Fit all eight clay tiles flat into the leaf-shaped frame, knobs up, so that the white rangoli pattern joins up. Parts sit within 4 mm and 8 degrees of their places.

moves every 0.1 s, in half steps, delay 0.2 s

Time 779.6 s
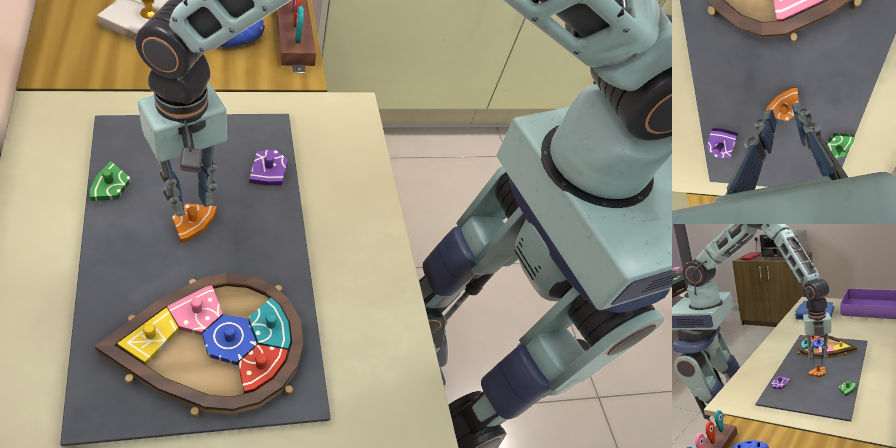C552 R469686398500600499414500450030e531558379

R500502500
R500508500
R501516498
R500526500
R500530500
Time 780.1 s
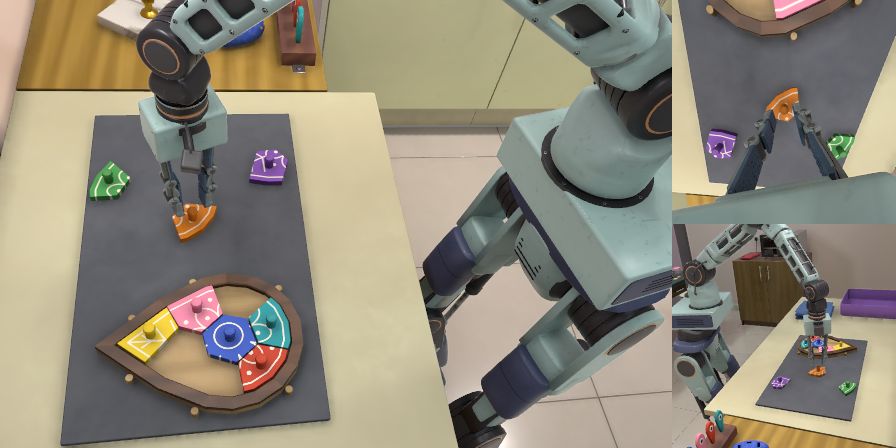C552 R469687398500600500414499450030e531558379

R500524500
R500512500500500500470
R500504500
R500502500
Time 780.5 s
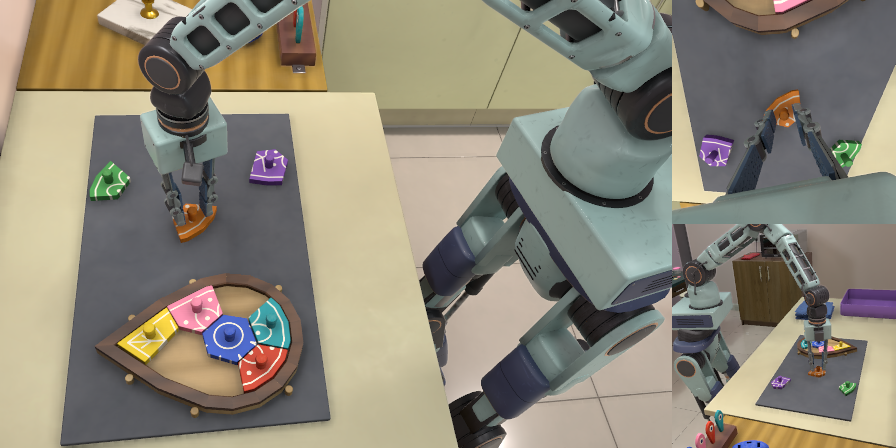C552 R469693398500600500414500450030e529561380

R500502500
hold
R500500500
R500496500
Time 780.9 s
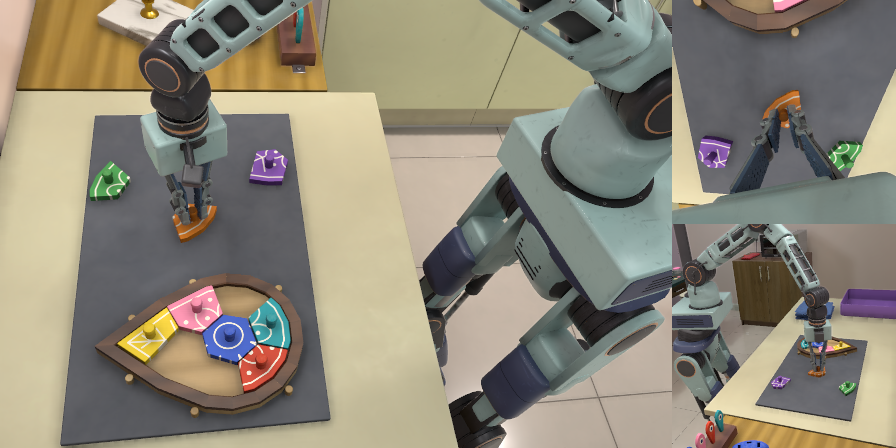C552 R469693398500600500414500450014e528562380

R501484498
R503470495500494500500
R508450486500478500500
R514438476500460500500
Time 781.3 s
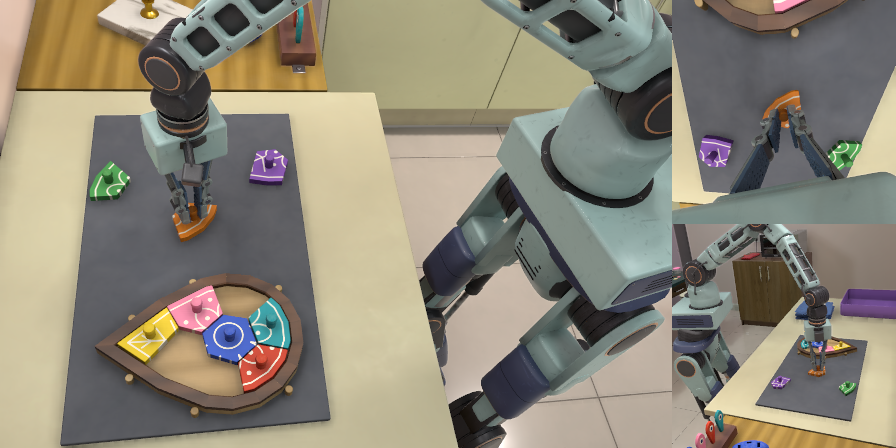C552 R469692398500600500414499450014e529561379

R521444461500440500500
R526466453500424500500
R530486450501416498500
R531496449501414498500
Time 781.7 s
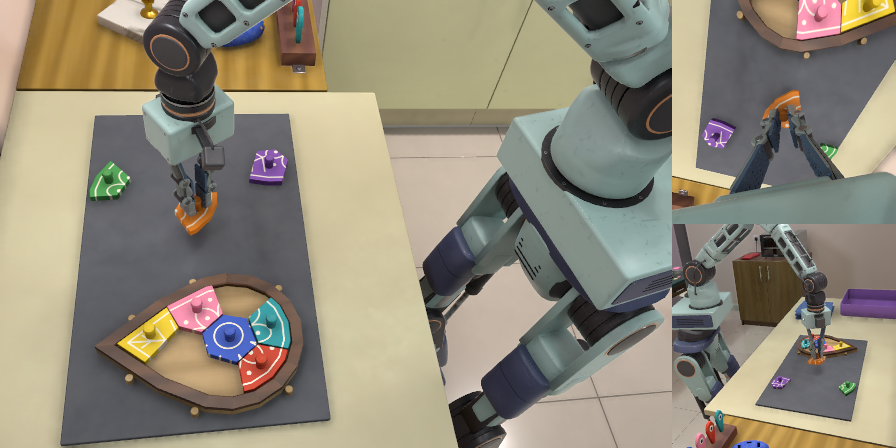C552 R472680393499600500432499427014e536551379

R530500446498412499500
R529500447498412499500
R531500449498412499500
R532500447498412499500
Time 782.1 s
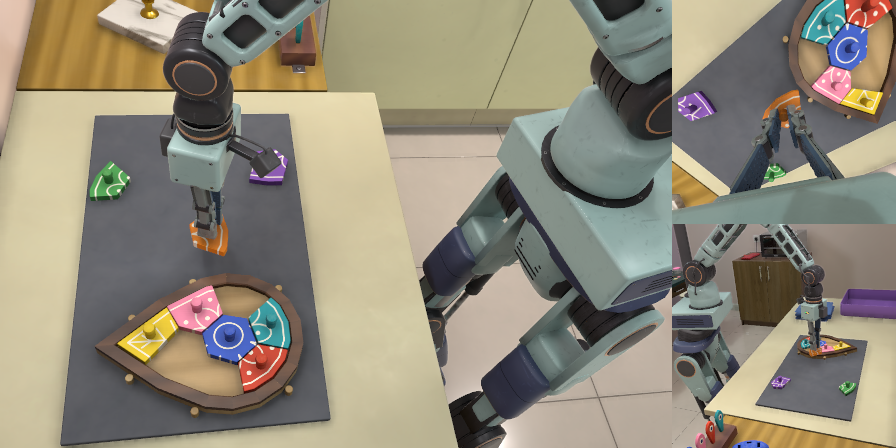C552 R479679381499600500490500400014e541546380

R530502446500414500500
R528508449500418500500
R523520458500432500500
R517530471498452499500
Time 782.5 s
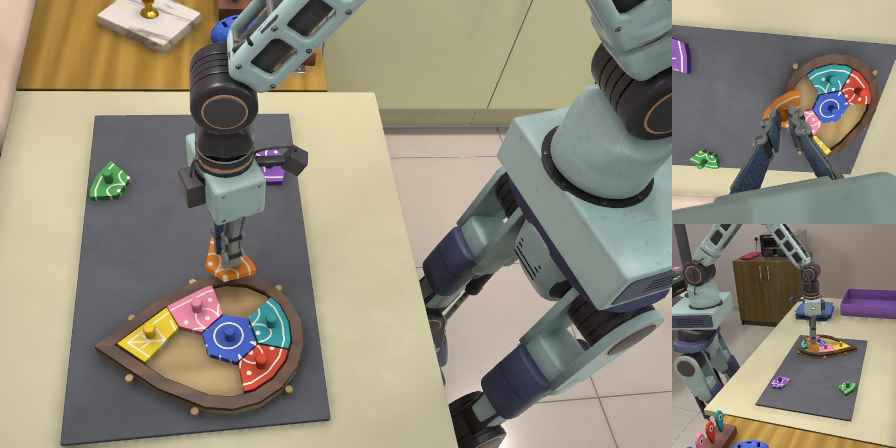C552 R486679370499600500554500416014e543543381

R510530483498472499500
R504524493
R501510498500498500500
hold
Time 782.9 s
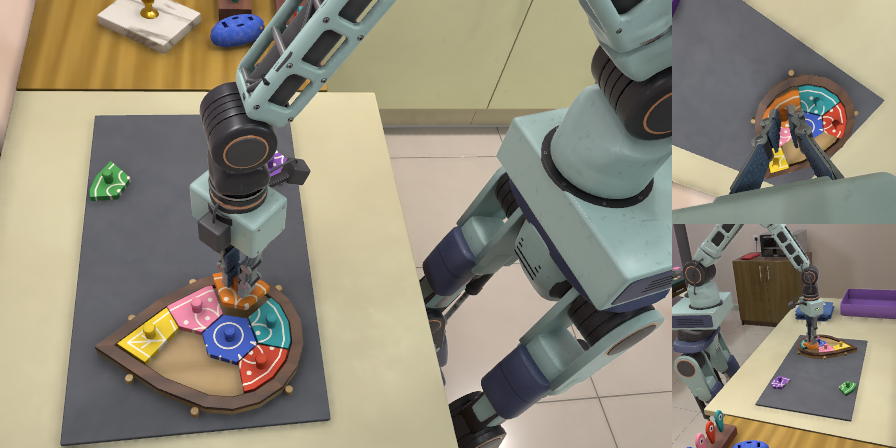C552 R490684363500600499582500443014e541545380

hold
hold
R500504500499500502500
R500508500
R502512501
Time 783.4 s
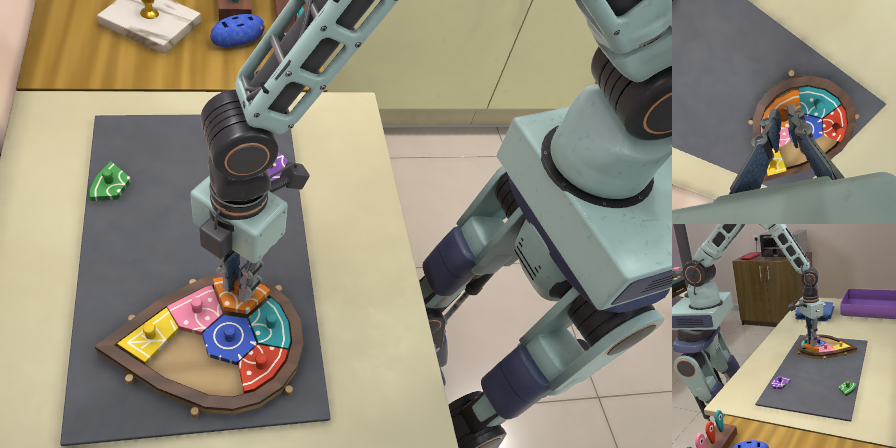C552 R490686363500600499582500443014e541546380

R500514500
R500514500
R500512500
R500510500
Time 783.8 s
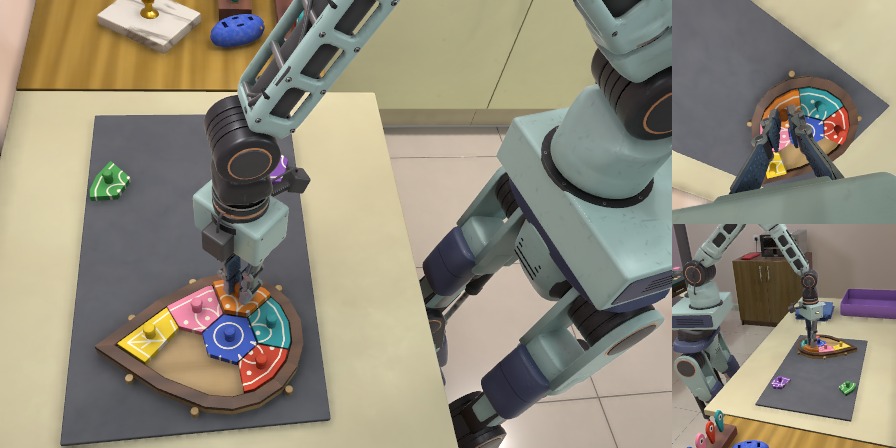C552 R490688363499600499583500444014e539547380

R500508500
hold
hold
R500502500500500500516
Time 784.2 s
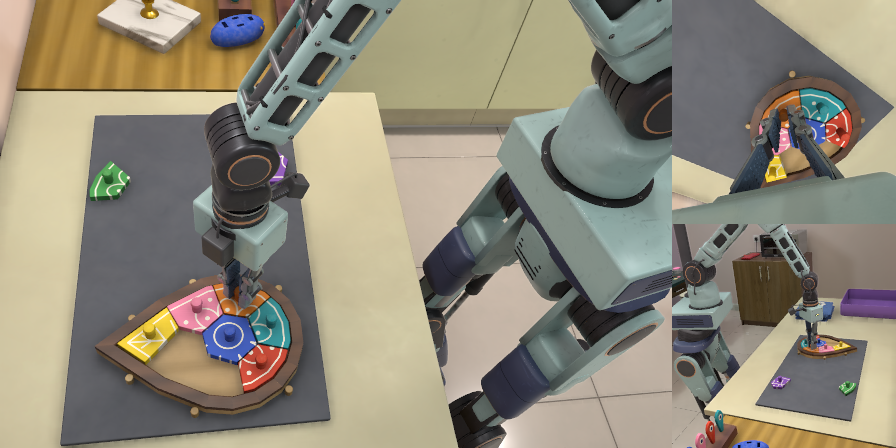C552 R490690363499600499582500443014e538549380

R500500500
R500498500
R500492500
R502484501
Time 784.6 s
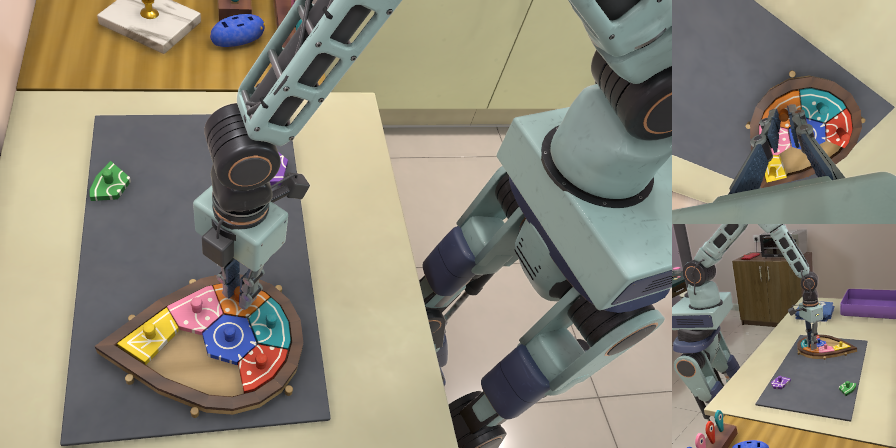C552 R490690363499600499583501444021e538549379

R502476508500502500500
R502470527500506500500
R505470550500510500500
R508480577500516500500
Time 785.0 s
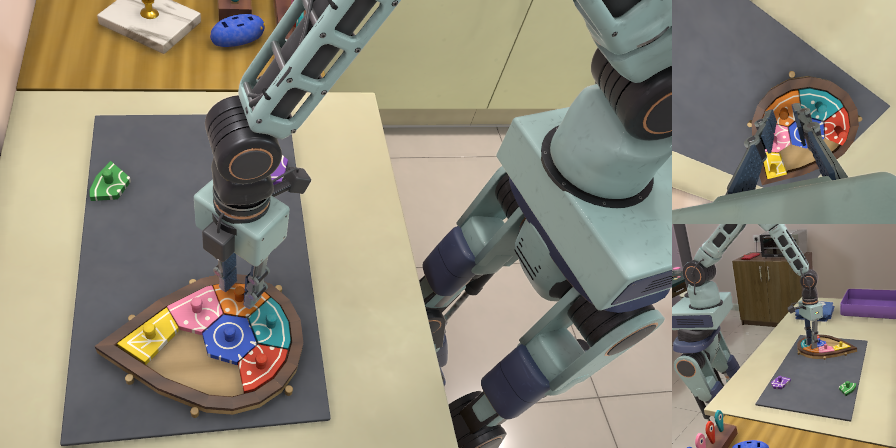C552 R490687363499600499582501443030e540546380

R509492598501518498500
R510500608501520498500
R513502610500522500500
R513500610500522500500
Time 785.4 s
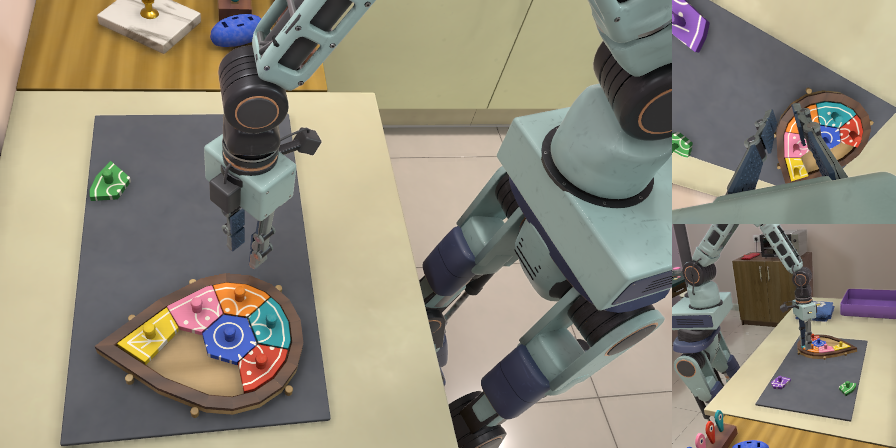C552 R491682379499600499576501435030e544542388

R511498609500522500500
R510500611501522498500
R511502609501522498500
R510510597500518500500
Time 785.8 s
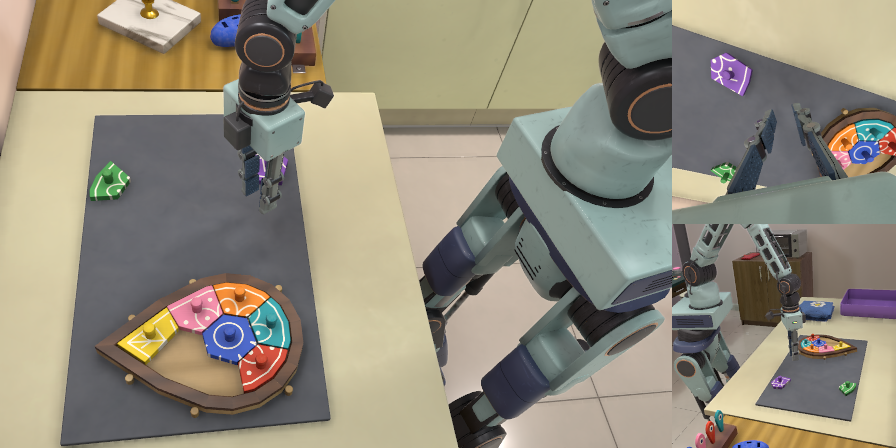C552 R494683403499600499564500423030e545541400

R508518580500516500500
R507518551
R503514525503504499500
R500508507
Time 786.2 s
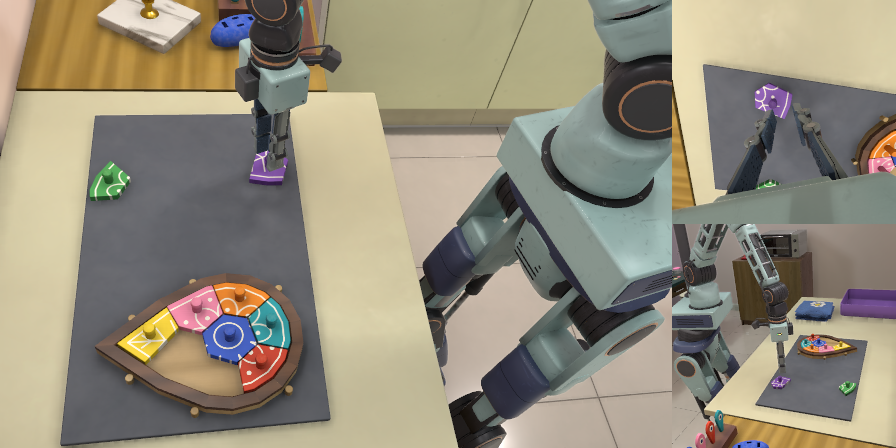C552 R496685424499600499552499415030e545543411

hold
hold
hold
R499508502
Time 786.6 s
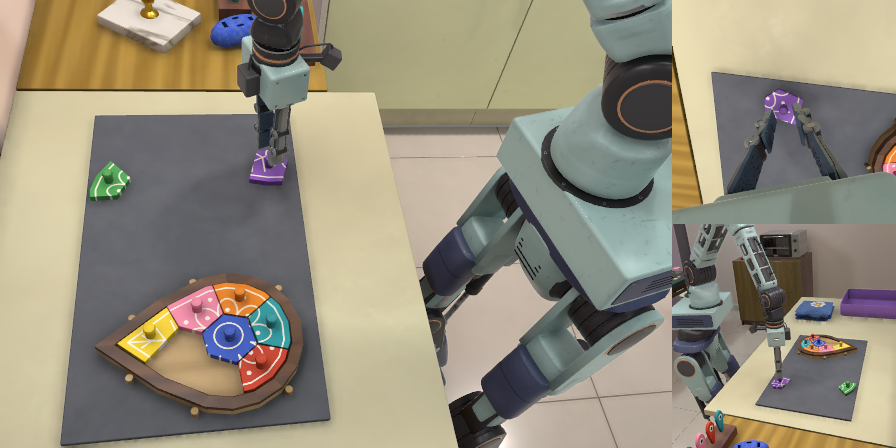C552 R496687428500600500551500414030e544545413

R499518502
R500526500
R500530500
R500522500
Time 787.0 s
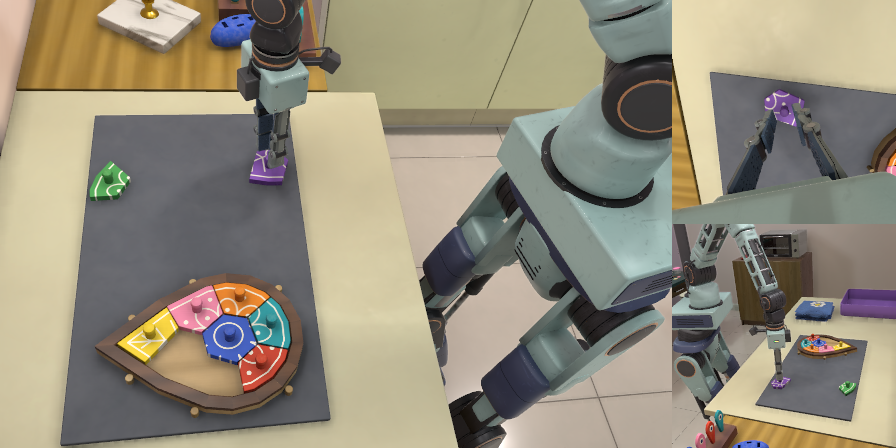C552 R496689428500600500551500414030e543546413

R500510500499500502470
R500504500
R500504500
hold
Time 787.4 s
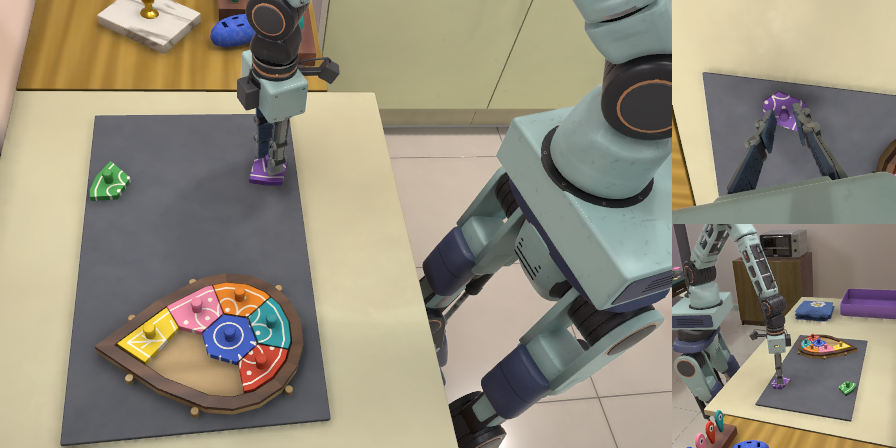C552 R496693428499600500551500414026e540549414

hold
R500498500
R500496500
R500484500
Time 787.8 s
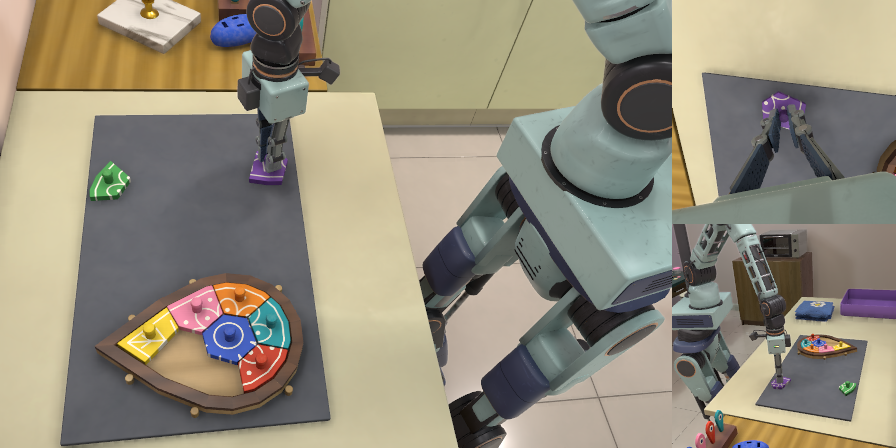C552 R496693428499600500551500414014e540549415

R499470497
R496448484500504500500
R490434466501506498500
R481438435501510498500
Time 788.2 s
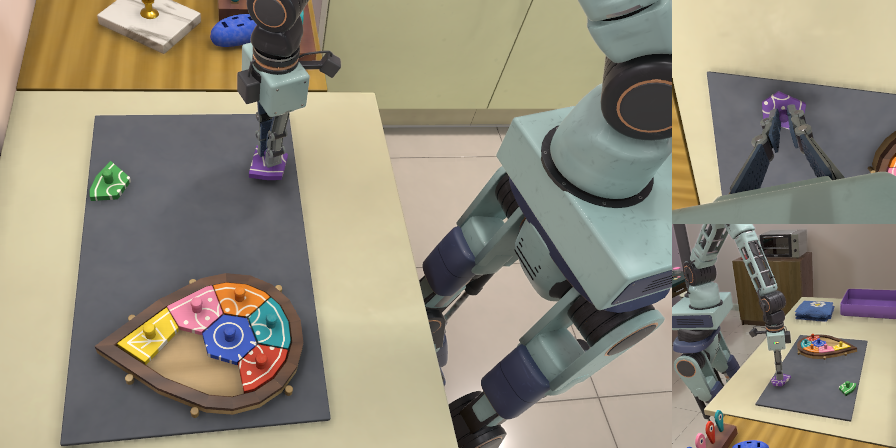C552 R496689427499600500550500414014e542547414

R474456407500514500500
R467476387500518500500
R464492376500518500500
R464500373500520500500
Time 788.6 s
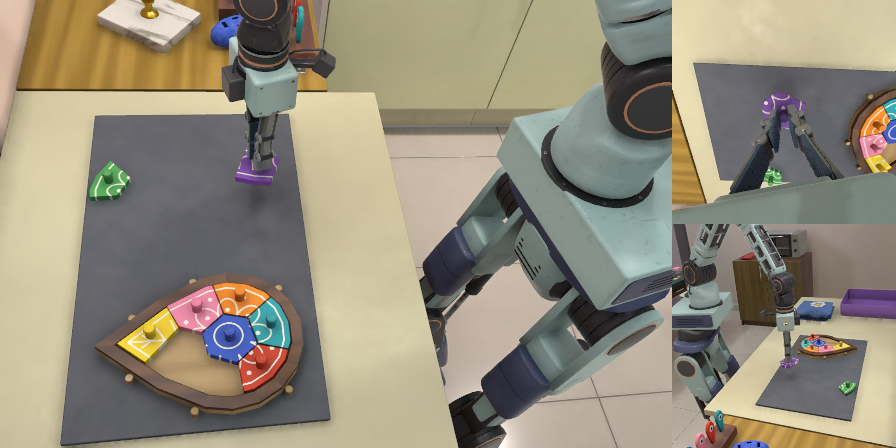C552 R491677411499600500542501409014e547540403

R463500375500520500500
R466500375498518499500
R464500373499518502500
R464502373499520502500
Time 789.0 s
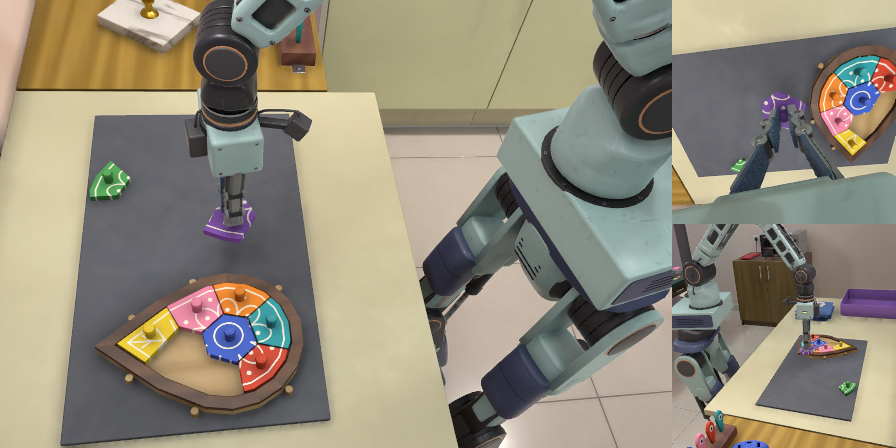C552 R484676383500600501529501404014e544542387

R464502376499520502500
R466506382499518502500
R470514394499516502500
R478528424497512501500
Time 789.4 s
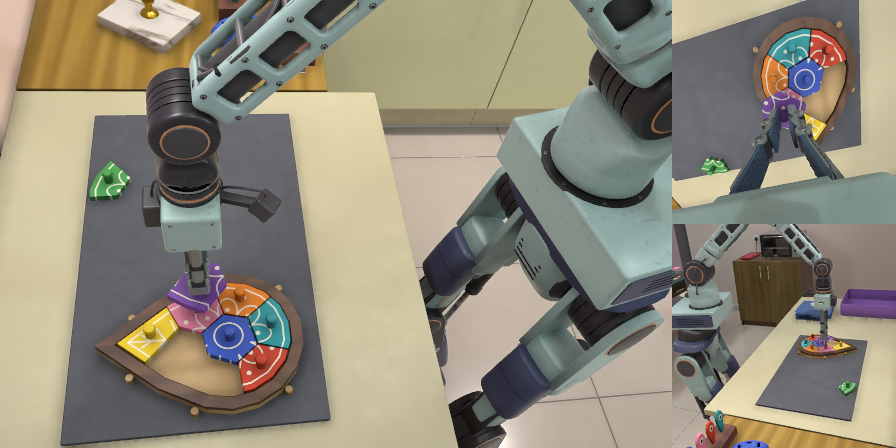C552 R476677356500600500514500401014e541548372

R487538455497506501500
R493536480499504502500
R499524495
R500512500
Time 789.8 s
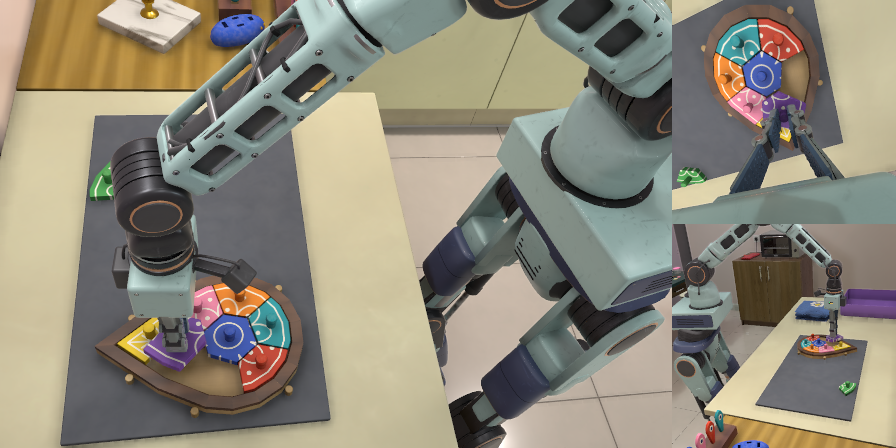C552 R472683341500600500506500400014e537557362

hold
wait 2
R502502501
R503508499
R503512499
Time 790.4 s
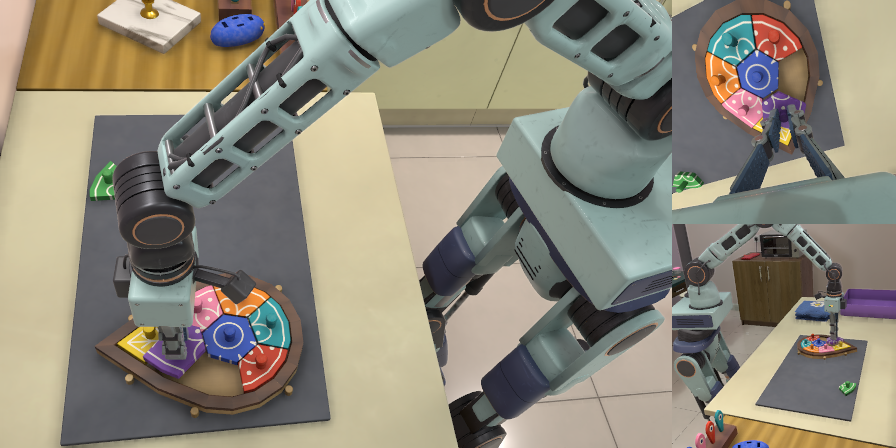C552 R472686341499600500506500400014e536559361

R503514499
R502512501
R500512500
R500510500
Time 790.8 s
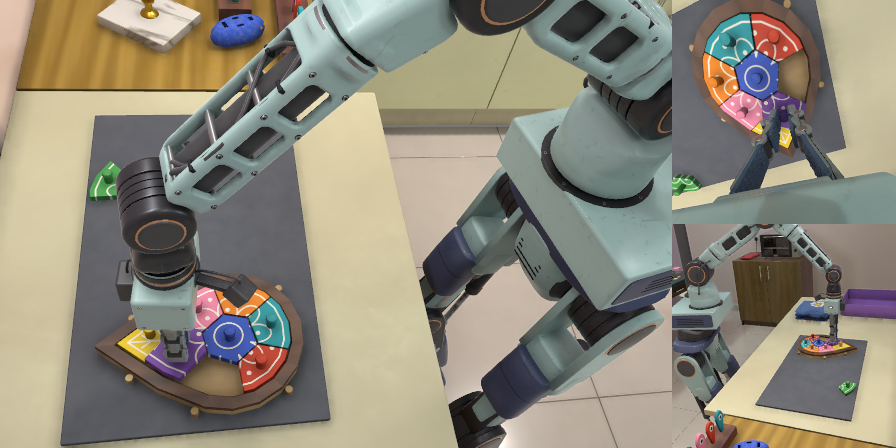C552 R473688341499600500506500400014e536560361

R500508500
hold
hold
R500500500500500500516
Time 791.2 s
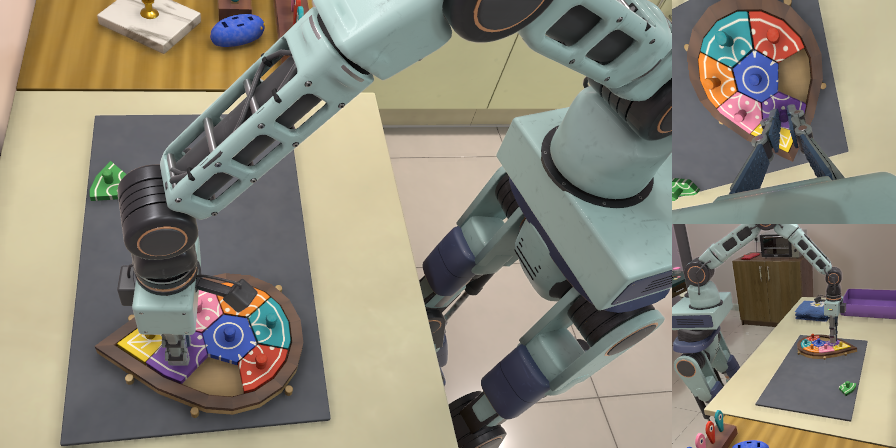C552 R473690341499600500506500400014e535561360

hold
R499496502
R499492502
R500484500
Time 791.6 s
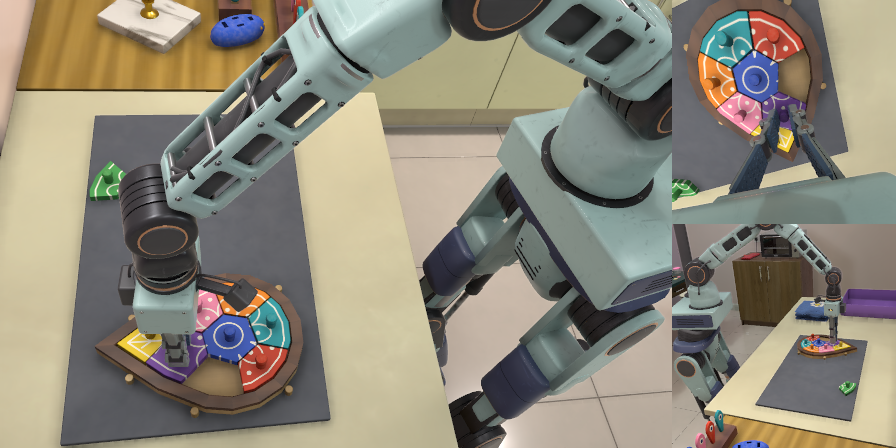C552 R473690341499600500506500400023e535561361

R498476503
R491470518500502500500
R481470540500504500500
R465482566500506500500
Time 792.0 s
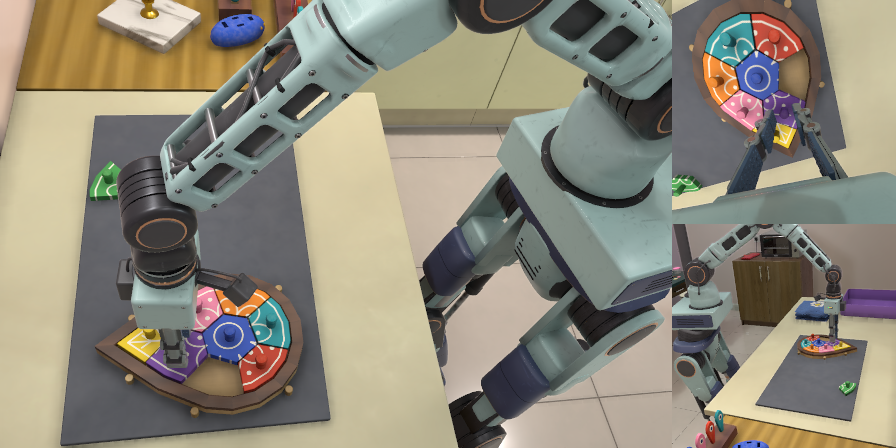C552 R473687341499600500506500400030e536559361

R454494589500508500500
R448500602501510498500
R445500607500510500500
R445500607500510500500
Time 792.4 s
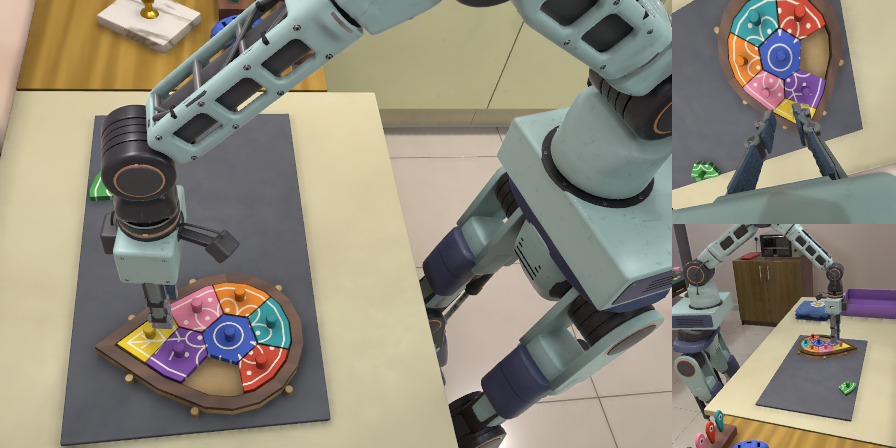C552 R466683354499600500502500400030e534558368

R445500607500510500500
R445500607500510500500
R444500609500510500500
R445500607499510502500
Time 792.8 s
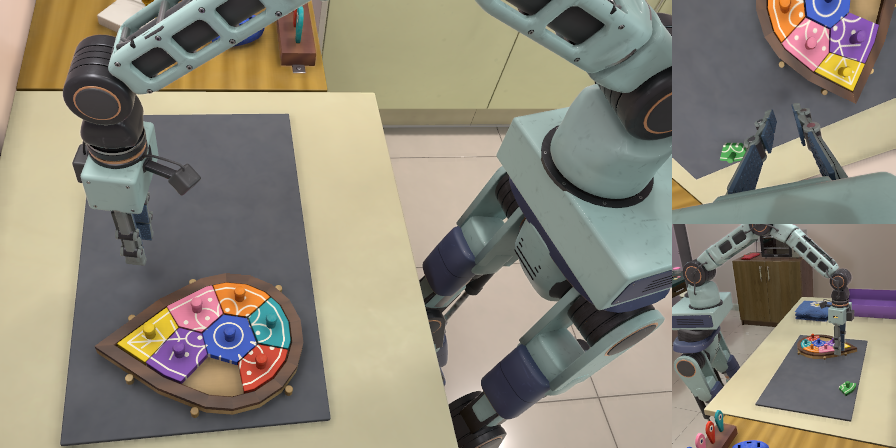C552 R453682377500600500494500400030e527564380

R445502604501508503500
R452510592502508501500
R462518575502508501500
R476520548
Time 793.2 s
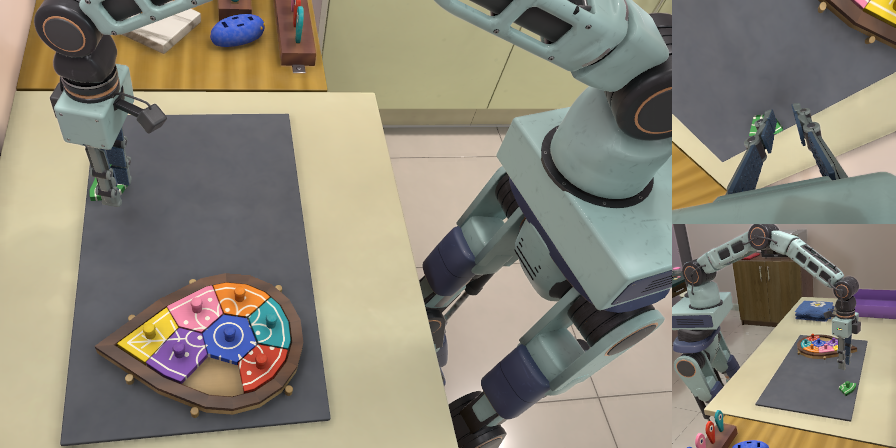C552 R441682401500600499487499401030e520575393

R487514525
R493508508
hold
hold
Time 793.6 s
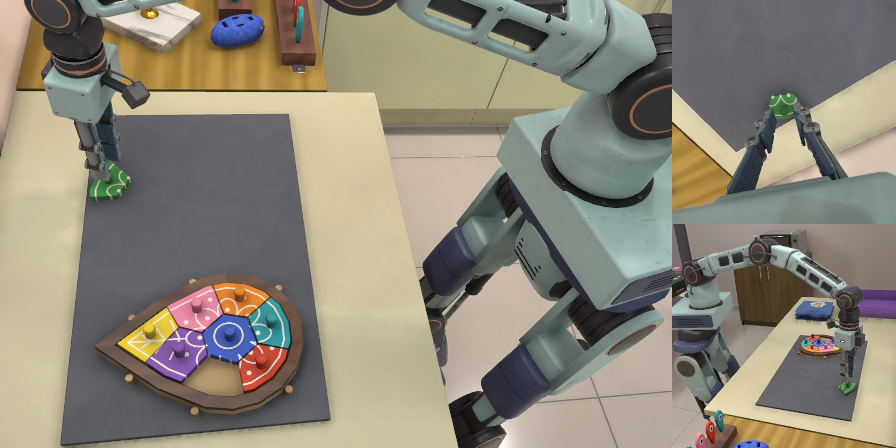C552 R435686413500600500483500401030e517586400

R500498500
hold
hold
R500508500
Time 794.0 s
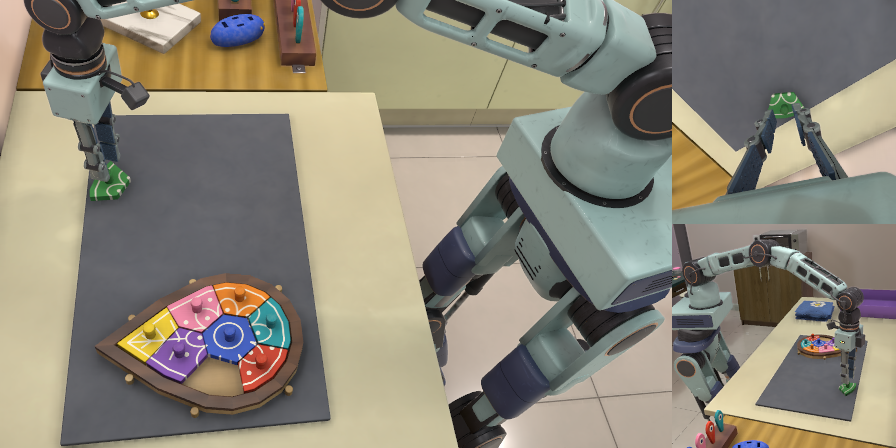C552 R435686413499600500483500401030e517586400

R500518500
R498528499
R498530499
R500522500
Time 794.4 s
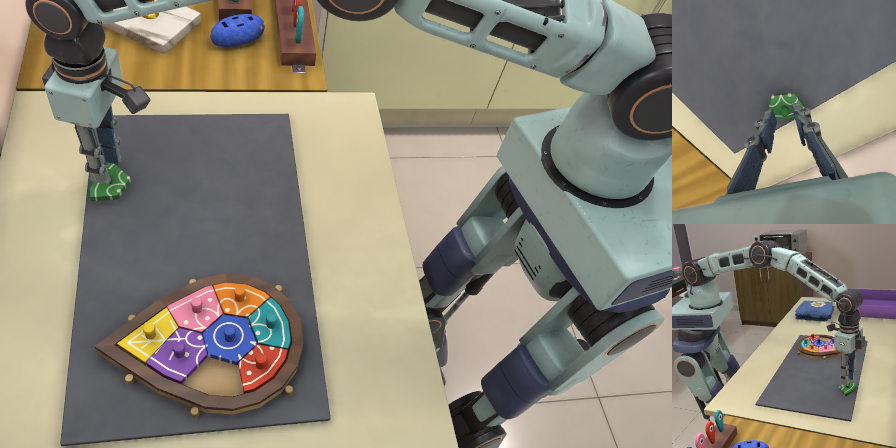C552 R435689413499600500483500401030e516587400

R500510500500502500470
R500506500
hold
hold
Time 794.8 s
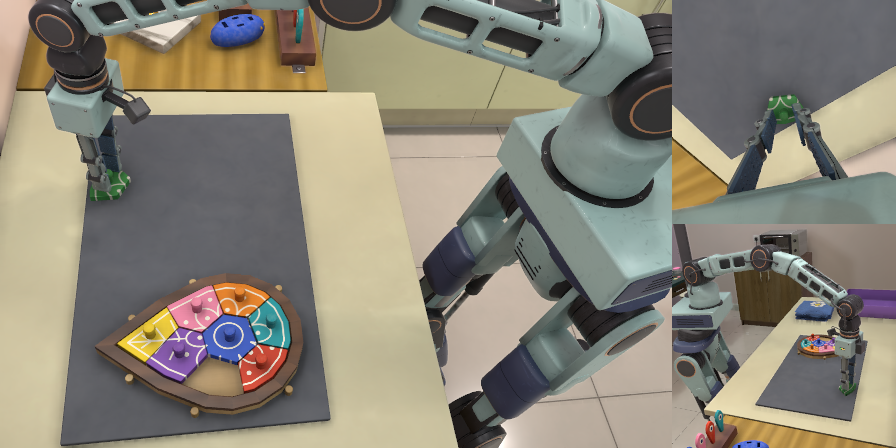C552 R435693413499600500482500402028e516591400

hold
R500498500
R500494500
R502484501
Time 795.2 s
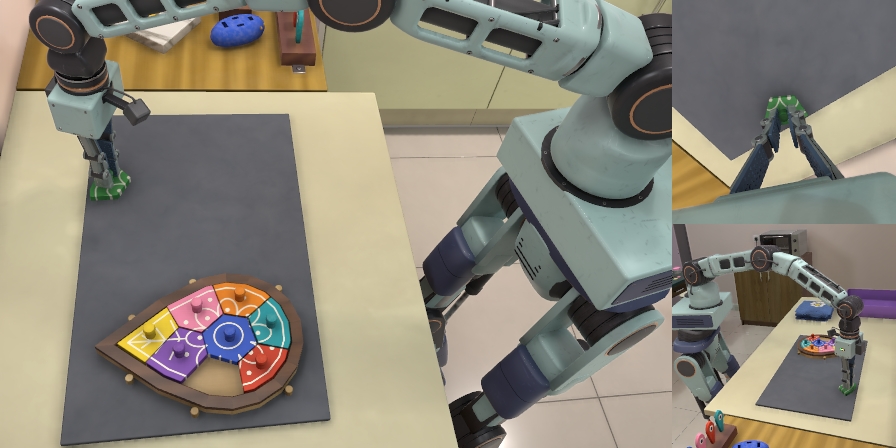C552 R435693413499600500482500402014e516591400

R504470498500498500500
R507448488500492500500
R515432472500484500500
R532438447500470500500
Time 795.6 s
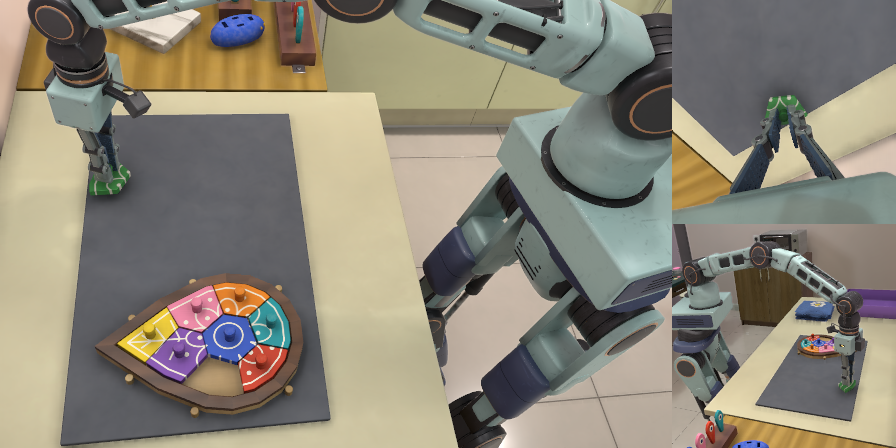C552 R435688413499600500484500401014e516588400

R547454425498456499500
R556474410501446498500e532426454
R560490403501440498500e533436452
R561500401501440498500
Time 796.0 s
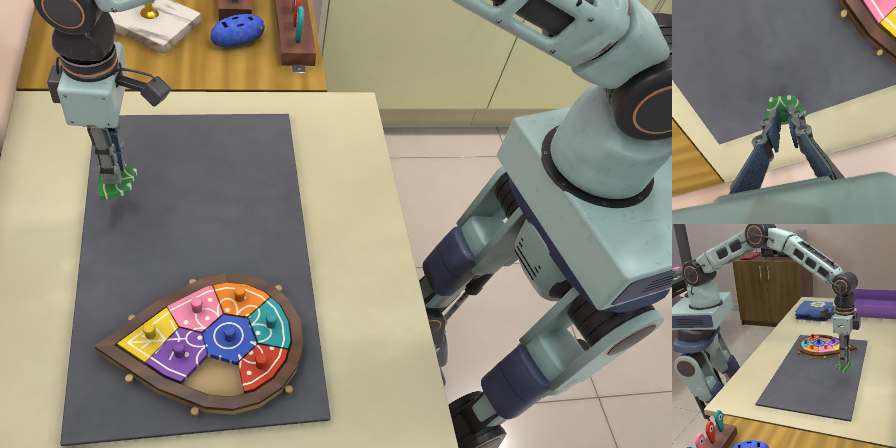C552 R443677400498600500510500401014e522571395

R562500400499440497500
R562500400499440497500
R562500400498440499500
R562500400498440499500
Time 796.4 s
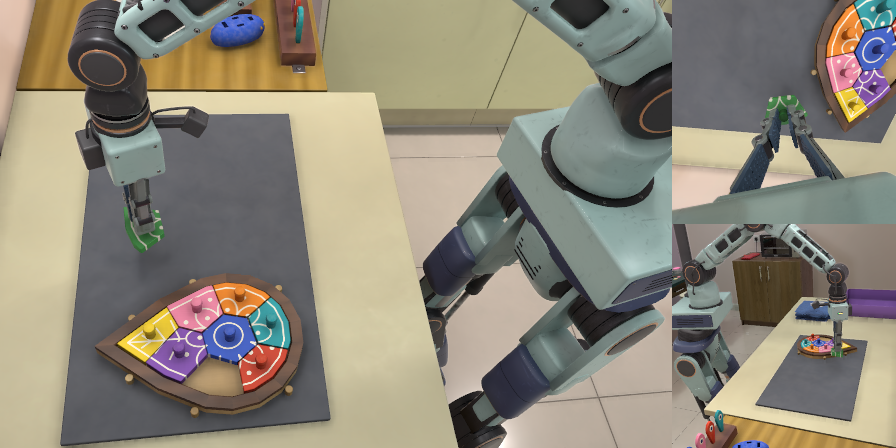C552 R457676378499600500553501415014e529559385

R562500400498440499500
R562500400501442498500
R562502400501442498500
R556506406498444499500
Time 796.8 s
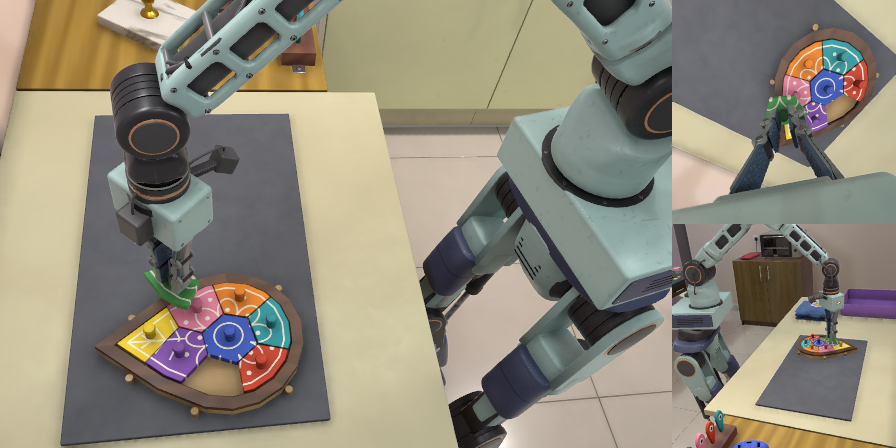C552 R471677356499600500585501448014e535552379

R550514416498450499500
R538528441498464499500
R525540462498478499500
R510536483498490499500
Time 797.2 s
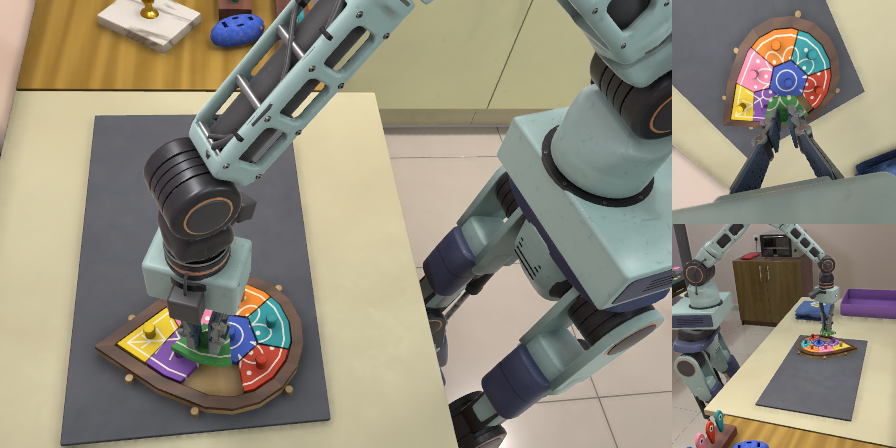C552 R483679337499600500599501485014e539550372

R502524497
R499512502
hold
R500500500
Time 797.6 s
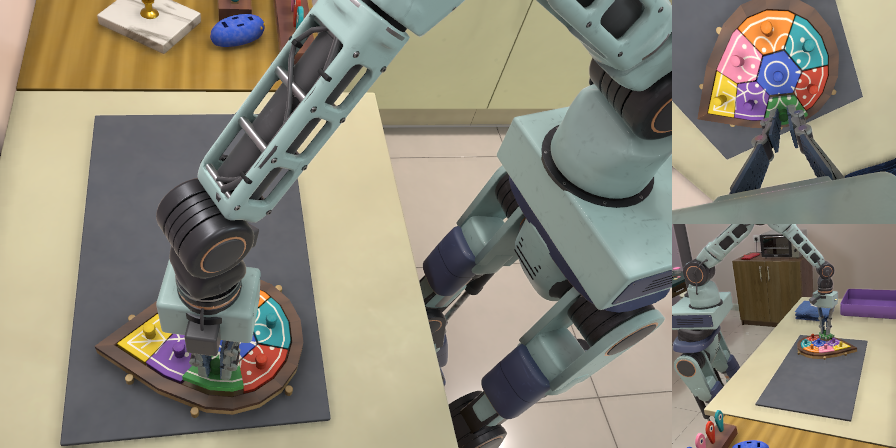C552 R485686333500600499600500492014e537554369

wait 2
R500504500501502503500
R500508500
R500510500
R500512500
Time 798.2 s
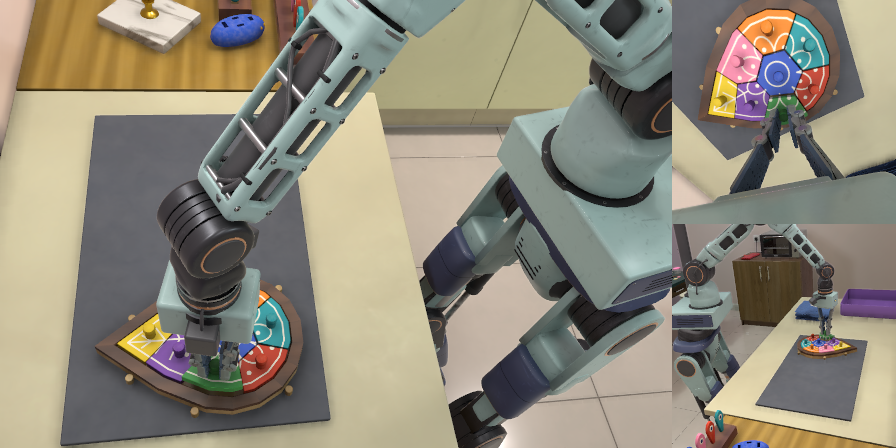C552 R485686334499600499600501491014e537554368

R500514500
R500514500
R500510500
R500506500
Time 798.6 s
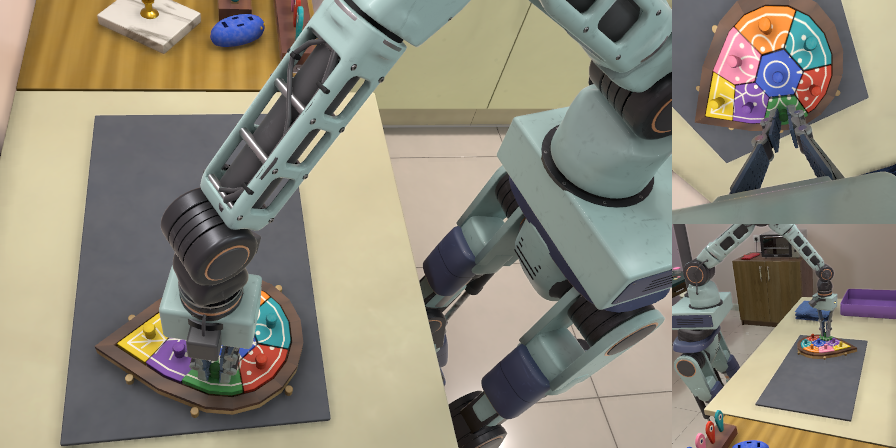C552 R485689333499600499600501491014e536555367

hold
hold
R500500500500500500517
R500498500
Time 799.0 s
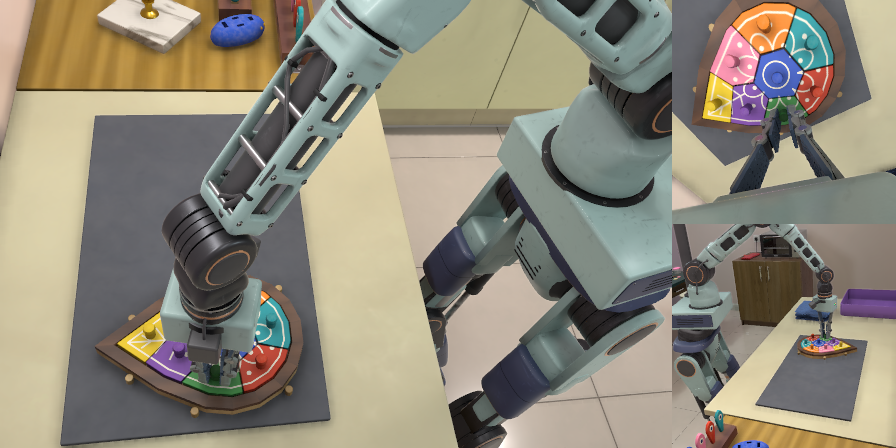C552 R485690333499600499600501491014e535556367

R500496500
R500492500
R500482500
R500468500
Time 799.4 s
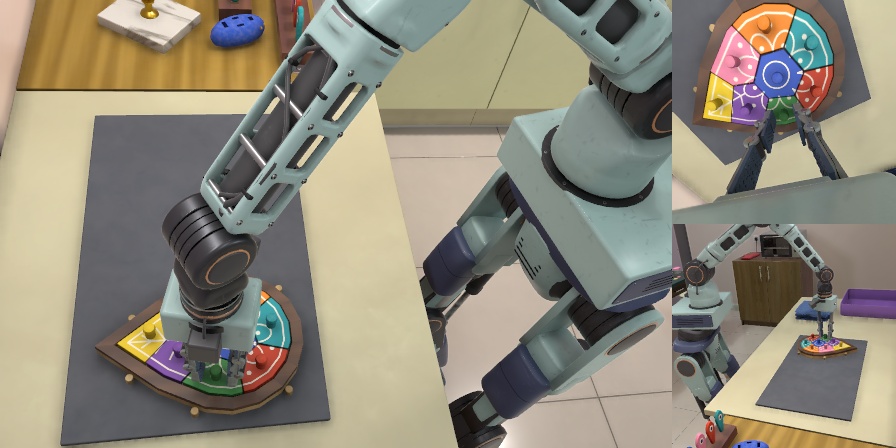C552 R485690333499600499600501491031e536556367

R500446500
R500428500500500500538
R500418500
R500420500
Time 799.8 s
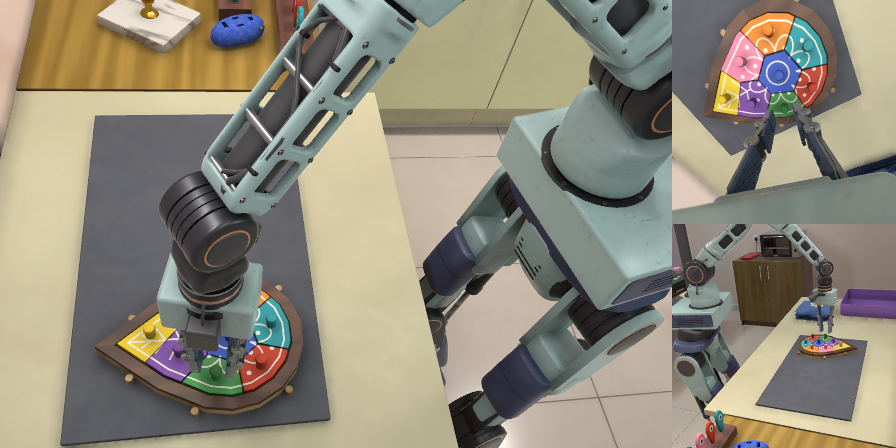C552 R485680333498600499600501491031e538552369

R500432500
R501448498
R501470498
R498490499
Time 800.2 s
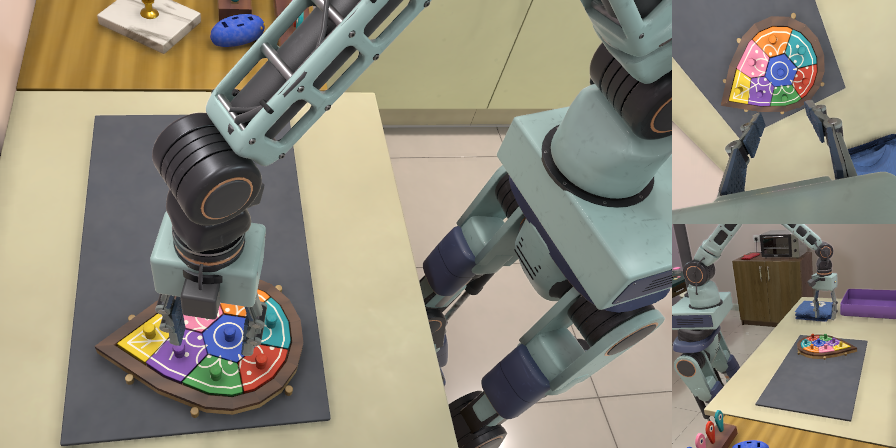C552 R485664333498600499600502491069e545543372

hold
hold
R500500500
hold
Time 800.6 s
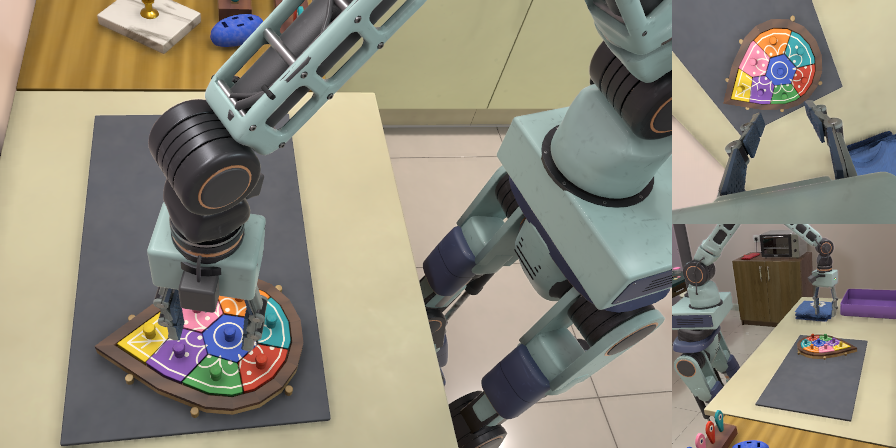C552 R485662333499600499600501491069e547542373

hold
hold
hold
hold
